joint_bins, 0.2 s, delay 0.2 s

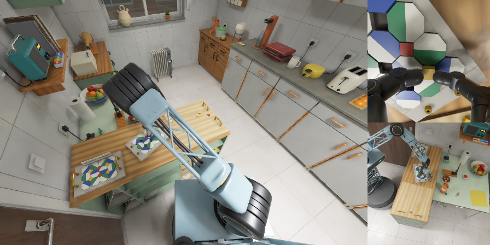R joints -54 53 -22 96 31 36 13, 612 434 43, 0 0 -100, 100 3 0, 13, tips 0 -20 158, 30 115 165, 0 16 160, -30 114 166. Torso joints 624. Base. Camera 15 201 908, 62 -3 -79, -4 -100 0

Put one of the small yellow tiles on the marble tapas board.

128 129 127 127 128 128 130 0 128 128 128 128 128 128 128 129 129 128 128 128 128 128 128 128
